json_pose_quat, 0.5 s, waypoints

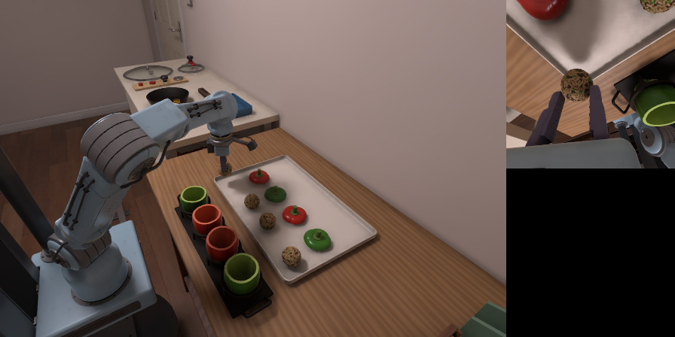R 488 15 92, 0 0 -100, -44 -90 0, 36. Camera 223 -631 587, 40 70 -59, 87 -50 0
{"arm": {"position": [0.488, 0.015, 0.092], "rotation": [0.001, -0.974, 0.226, 0.000], "gripper": 0.036}}

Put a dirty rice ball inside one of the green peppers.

{"arm": {"position": [0.372, -0.052, 0.140], "rotation": [0.053, -0.967, 0.248, -0.013], "gripper": 0.032}}
